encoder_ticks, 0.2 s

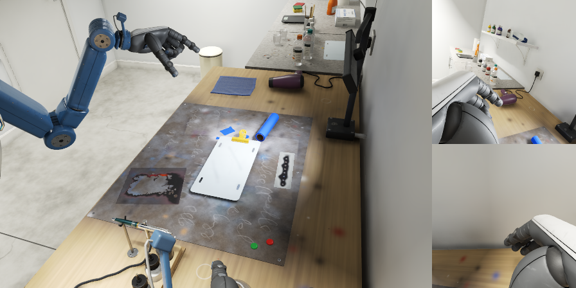R joints -20 37 41 128 56 -67 65, 574 -542 166, 54 59 -61, 69 -72 -9, 136, tips 21 -15 175, 30 148 177, 6 149 178, -18 150 173, -40 147 146. L joints 22 21 -4 131 17 -81 70, 750 230 275, 57 -56 -61, -78 -60 -18, 92, tips 22 12 176, 22 -140 178, 9 -62 105, -14 -57 94, -30 -56 84. Torso joints 396. Camera 391 -801 687, 33 74 -58, 90 -44 -6
1825,2473,2520,3505,2691,1291,2787,136,21,-15,175,30,148,177,6,149,178,-18,150,173,-40,147,146,2303,2281,2007,3535,2237,1122,2846,92,22,12,176,22,-140,178,9,-62,105,-14,-57,94,-30,-56,84,396

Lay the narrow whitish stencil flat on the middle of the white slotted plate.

1825,2474,2520,3504,2691,1291,2786,136,21,-15,175,30,148,177,6,149,178,-18,150,173,-40,147,146,2338,2281,1968,3497,2273,1131,2806,79,22,1,177,22,-131,178,9,-62,105,-14,-57,94,-30,-56,84,396
